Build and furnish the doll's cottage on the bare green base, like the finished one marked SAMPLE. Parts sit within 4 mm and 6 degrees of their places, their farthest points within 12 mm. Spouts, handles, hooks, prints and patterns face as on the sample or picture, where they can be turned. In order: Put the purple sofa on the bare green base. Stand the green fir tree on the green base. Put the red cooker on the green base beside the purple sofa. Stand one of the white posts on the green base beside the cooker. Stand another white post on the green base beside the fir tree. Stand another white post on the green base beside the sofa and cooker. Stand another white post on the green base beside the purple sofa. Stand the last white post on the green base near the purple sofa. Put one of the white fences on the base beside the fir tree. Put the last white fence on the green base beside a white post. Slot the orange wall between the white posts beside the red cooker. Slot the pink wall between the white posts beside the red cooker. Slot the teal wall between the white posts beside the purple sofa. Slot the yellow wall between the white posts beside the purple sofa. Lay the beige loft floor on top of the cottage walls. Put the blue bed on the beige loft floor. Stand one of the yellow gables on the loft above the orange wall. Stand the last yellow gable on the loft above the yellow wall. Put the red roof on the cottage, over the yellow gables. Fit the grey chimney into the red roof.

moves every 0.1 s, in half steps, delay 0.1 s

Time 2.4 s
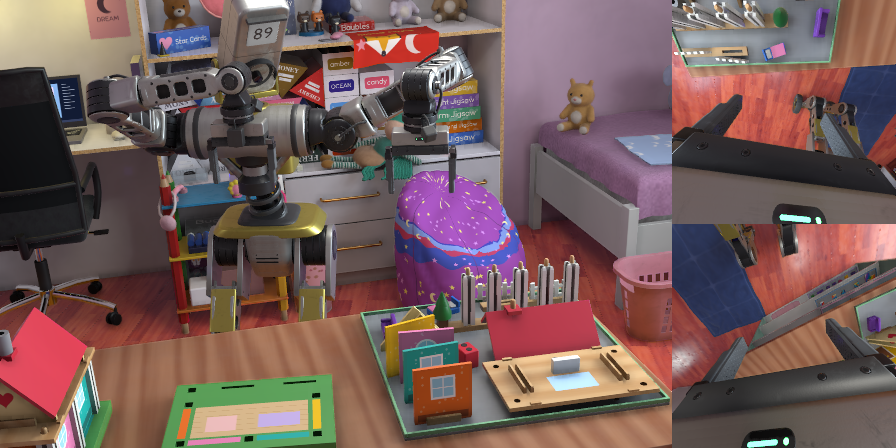C522 R444638658500600500600500491110e374594671 L535643643500600500400500509110e557595711

hold
R493500499499502498500
R482502495500504496500
R466502490500510491500
R452504483500514487500
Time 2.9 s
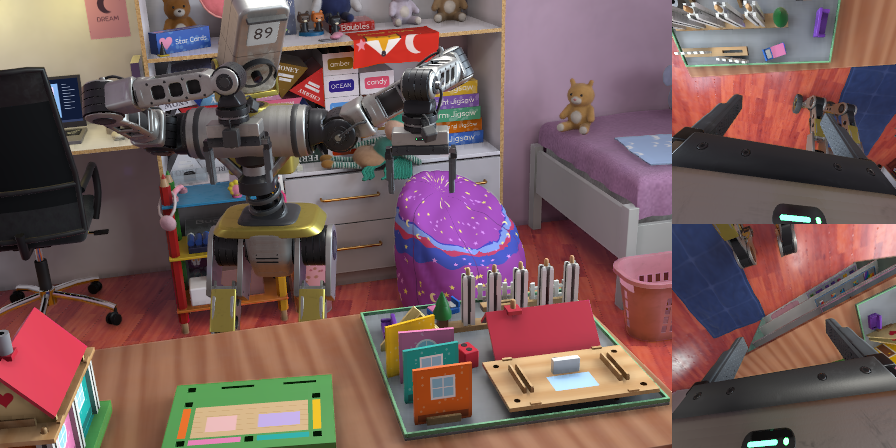C522 R440638657504600500599496487110e368595671 L535643643500600500400500509110e557595711

R437504480500518482500
R426506476500520478500
R418504473501522475500
R413504471501524475500
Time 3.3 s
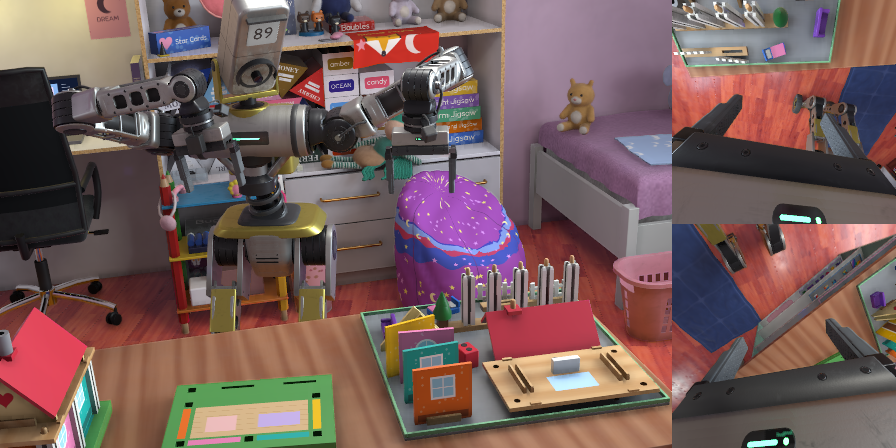C522 R424639651520598498594481472110e347602676 L535643643500600500400500509110e557595711

R410506470501526475500e402538554
R410506470498526474500
R410504470498526474500
R410504470501526475500
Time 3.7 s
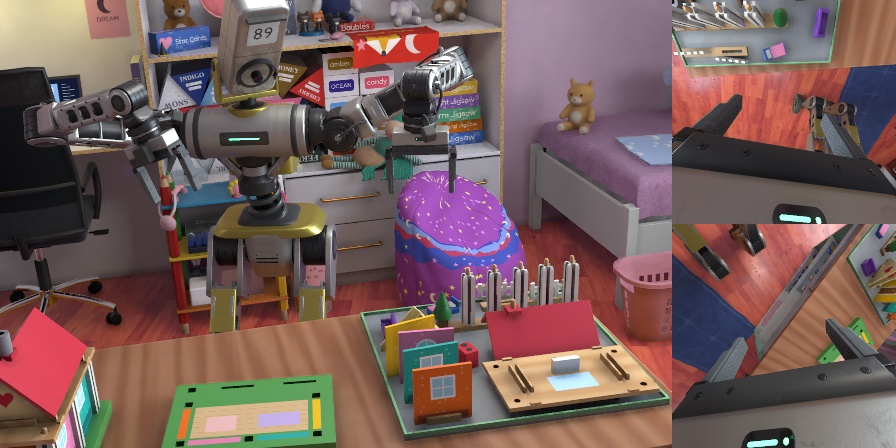C522 R404640645538592492581463455110e327611689 L535643643500600500400500509110e557595711

R409504469501526475500
R409504469501524475500
R409504469501524475500
R409502469498526474500
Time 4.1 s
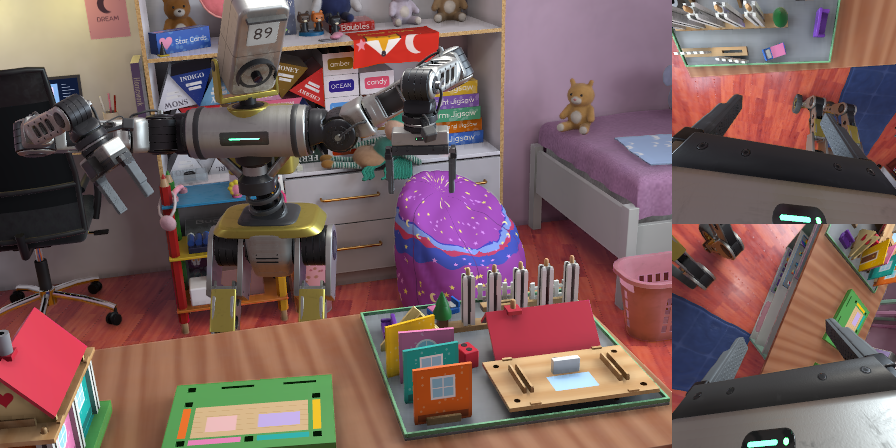C522 R385641638553583484563449441110e316620702 L535643643500600500400500509110e557595711

R409502469498526474500e473518555
R409502469501526475500
R408502467501526475500
R406504468499524476500
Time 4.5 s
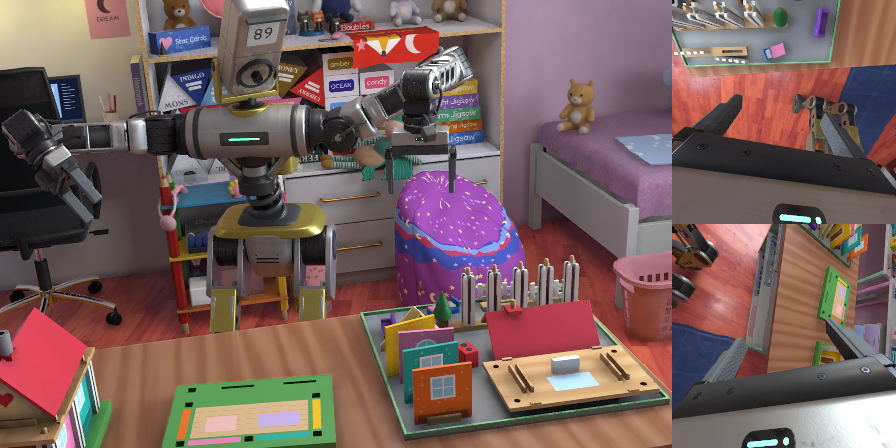C522 R364642631564572472539439431110e312625713 L535643643500600500400500509110e557595711

R406502468498524474500
R406502468500526473500
R406502468501526475500
R406502468499526476500
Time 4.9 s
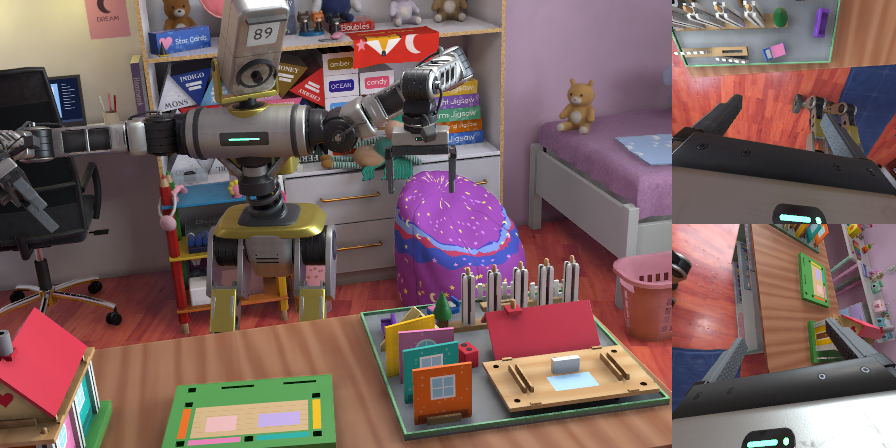C522 R344642625571558460512434426110e311628717 L535643643500600500400500509110e557595711

R408502467499526476500
R408504467499524476500
R416502470500522478500
R425502474501520479500
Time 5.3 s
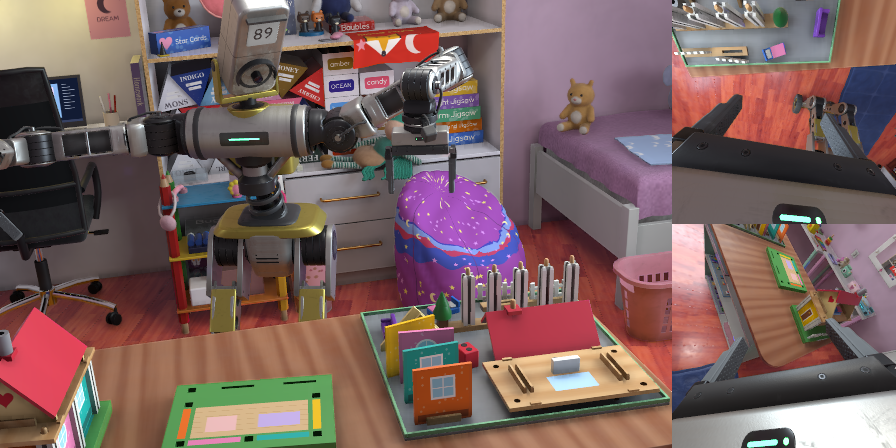C522 R324642618572545447487434426110e311630713 L535643643500600500400500509110e557595711

R439502479500518482500
R454500483498514487500
R468500489499508494500
R482500495500504496500
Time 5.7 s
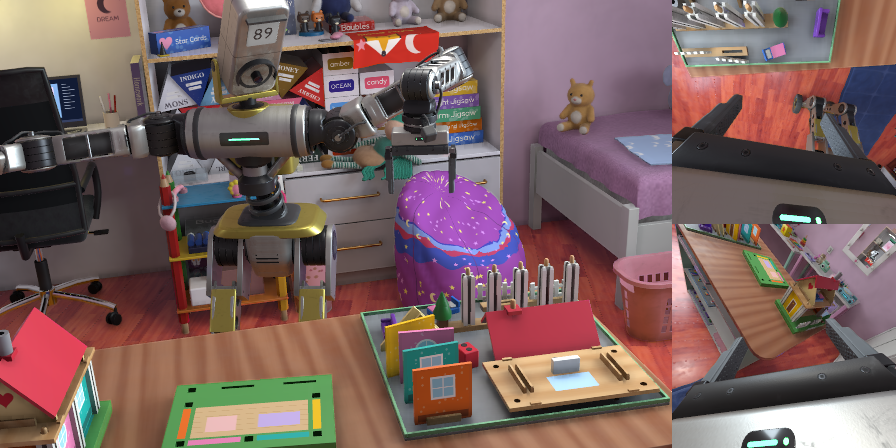C522 R313643614570538439473436429110e313631708 L535643643500600500400500509110e557595711

R492500497
hold
hold
hold
R500496500500502500500e497488504 L500496500e500494500
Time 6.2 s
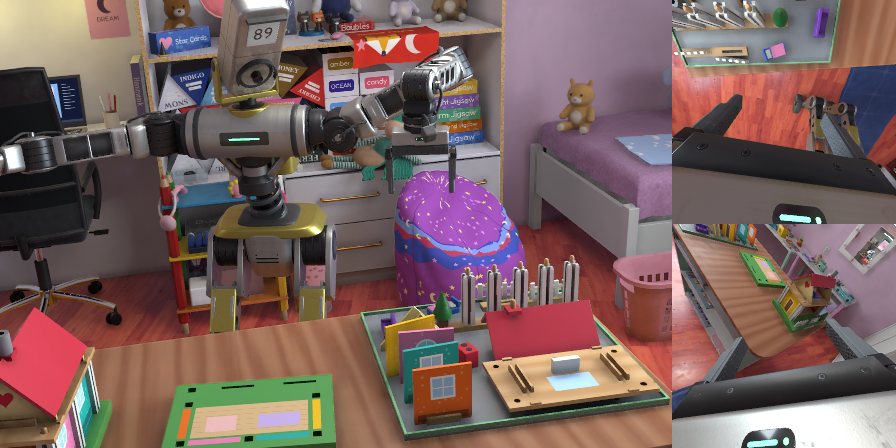C522 R312643614570537439471436429110e314631707 L535643643500600500400500509110e557595711

R500484500e497476504 L500482500e500482500
R500466500e500464500 L500466500e500468500
R500454500e501458497 L500454500e498458501
R500450500e501456497 L500452500e498456501
